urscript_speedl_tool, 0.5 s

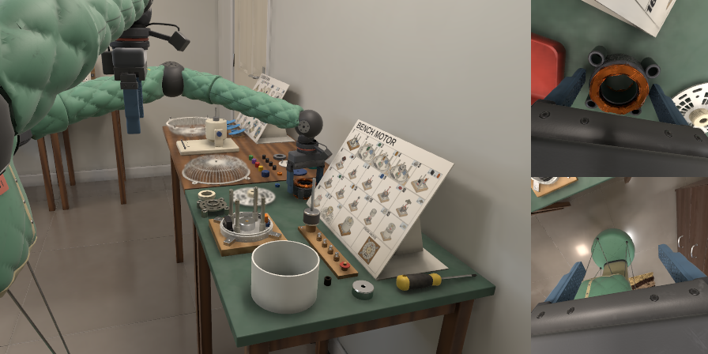R -224 171 733, 0 100 0, 22 0 -98, 110. L 140 509 1273, 0 100 0, -90 0 -44, 96. Camera 540, 1 35 94, 100 -3 0

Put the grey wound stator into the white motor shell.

speedl(in_tool([0.001, 0.000, 0.000, 0.00, 0.00, 0.00]), a=5) # right
rq_move(0) # right
speedl(in_tool([0.002, 0.000, -0.018, 0.00, 0.00, 0.00]), a=5) # left
rq_move(98) # left
